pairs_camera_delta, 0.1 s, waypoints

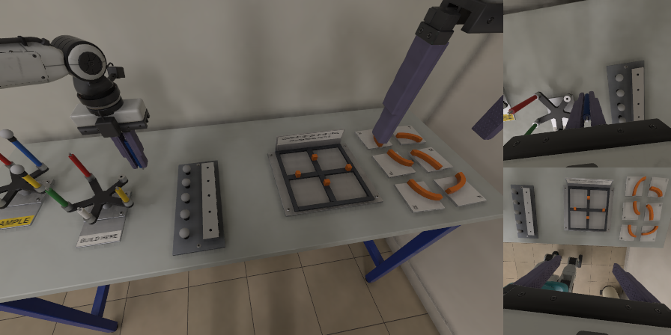R 237 -50 286, 0 66 75, 100 -4 4, 128. L -288 -14 568, 0 65 76, 99 -12 10, 11. Base. Camera 516, 0 -66 -75

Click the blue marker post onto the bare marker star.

R: position x=+0 y=+0 z=+0 rotation rx=+0.0 ry=+0.1 rz=+0.0 | L: position x=-22 y=+4 z=-6 rotation rx=-0.8 ry=+0.2 rz=+0.5 grip=-11 | base forward=+0 left=+0 turn_left=+0.0
